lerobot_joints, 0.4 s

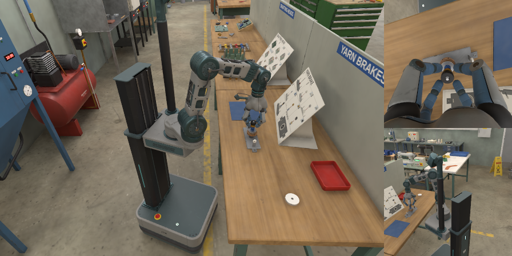R joints 35 -79 6 110 0 64 -8, 440 137 112, 0 0 -100, 63 78 0, 42, tips 0 -30 157, 30 0 157, 0 30 157, -30 0 157. Torso joints 580. Base. Camera 561 -870 827, -34 72 -61, 92 40 -4
{"j1.pos": 35.4, "j2.pos": -78.9, "j3.pos": 6.3, "j4.pos": 110.0, "j5.pos": -0.2, "j6.pos": 63.7, "j7.pos": -7.6, "grip.pos": 26, "thumb_x.pos": 0.0, "thumb_y.pos": -30.5, "thumb_z.pos": 156.8, "index_x.pos": 30.2, "index_y.pos": 0.0, "index_z.pos": 157.2, "middle_x.pos": 0.0, "middle_y.pos": 30.2, "middle_z.pos": 157.3, "ring_x.pos": -29.6, "ring_y.pos": 0.0, "ring_z.pos": 157.0, "t1.pos": 579.7, "forward.pos": 0.0, "left.pos": 0.0, "turn_left.pos": 0.0}

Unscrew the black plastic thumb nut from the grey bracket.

{"j1.pos": 32.3, "j2.pos": -75.4, "j3.pos": 4.6, "j4.pos": 112.1, "j5.pos": -0.1, "j6.pos": 63.4, "j7.pos": 44.1, "grip.pos": 26, "thumb_x.pos": 0.0, "thumb_y.pos": -30.5, "thumb_z.pos": 156.8, "index_x.pos": 30.1, "index_y.pos": 0.0, "index_z.pos": 157.2, "middle_x.pos": 0.0, "middle_y.pos": 30.0, "middle_z.pos": 157.4, "ring_x.pos": -28.8, "ring_y.pos": 0.0, "ring_z.pos": 157.1, "t1.pos": 579.7, "forward.pos": 0.0, "left.pos": 0.0, "turn_left.pos": 0.0}
